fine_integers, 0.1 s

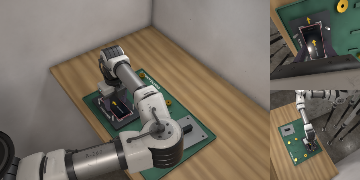R 612 286 39, 0 0 -100, 98 19 0, 59. Base. Camera 399 -345 819, 29 62 -73, 91 -41 1
61160,28595,3864,19948,24235,-31,5914,0,0,0

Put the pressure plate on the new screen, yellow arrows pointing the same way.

61320,28439,4864,19736,24408,-30,3014,-10,-8,0
